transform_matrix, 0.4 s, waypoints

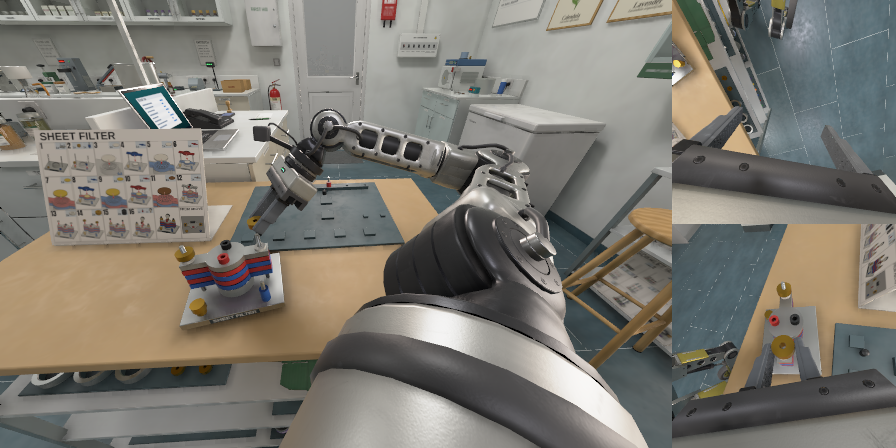R 372 -314 964, 42 58 -70, 81 -59 0, 29. L 407 224 1171, 0 0 -100, 0 100 0, 110. Base. Head -62 36. Camera 81 -77 1210, 38 -71 -59, -88 -47 0
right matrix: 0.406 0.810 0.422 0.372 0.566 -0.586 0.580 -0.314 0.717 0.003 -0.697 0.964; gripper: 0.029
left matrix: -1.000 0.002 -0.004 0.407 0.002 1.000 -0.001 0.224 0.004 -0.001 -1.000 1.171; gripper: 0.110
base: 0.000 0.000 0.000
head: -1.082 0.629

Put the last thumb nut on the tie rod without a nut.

right matrix: 0.372 0.815 0.443 0.368 0.524 -0.579 0.625 -0.306 0.766 0.000 -0.643 0.963; gripper: 0.000
left matrix: -1.000 0.003 -0.003 0.407 0.003 1.000 -0.001 0.224 0.003 -0.001 -1.000 1.171
